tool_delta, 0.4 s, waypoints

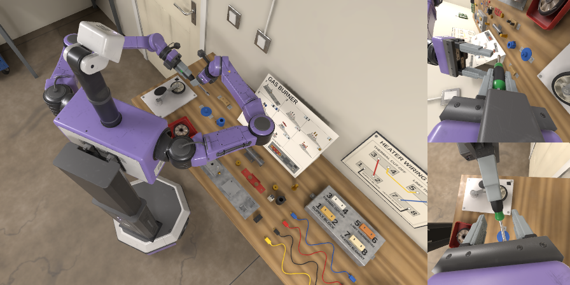R -10 1044 862, -47 82 32, 57 0 82, 56. L -59 1053 896, 75 42 -51, -34 91 24, 25. Base. Camera 1250, 6 89 45, 100 -7 0

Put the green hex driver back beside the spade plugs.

R510500533500500500460 L500500501500500500484 B500500500
